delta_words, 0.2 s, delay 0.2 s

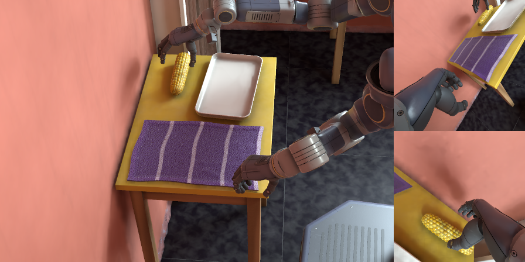R -139 1189 1535, -21 98 1, -98 -21 6, 76, tips 15 1 125, 21 92 126, 4 93 125, -12 93 122, -27 94 107. L 72 1160 977, -9 100 1, 83 8 -55, 36, tips 15 -21 124, 21 -72 125, 4 -72 125, -12 -73 122, -28 -75 109. Base. Camera 2008, -5 70 71, 100 7 0

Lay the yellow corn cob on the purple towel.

R right 2 down 19 cw 2 close 5t500502500i500497500m500497500r500497500l500498501 L right 0 open 1t500500500i500501500m500500500r500500500l500500500 B500500500
